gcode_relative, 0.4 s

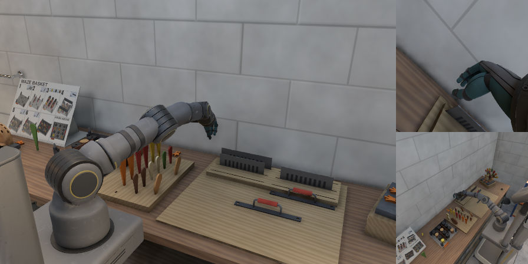R 763 -46 131, 26 1 -97, 97 3 26, 17, tips 12 24 105, 17 54 105, 3 54 105. Base. Camera -410 -529 657, 84 39 -38, 42 -91 1

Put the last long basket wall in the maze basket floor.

G91 G1 X-0.1 Y-0.9 Z0.0 A0.0 B0.0 C0.0 S17.0
M100 (base) -0.3 -103.7 0.1
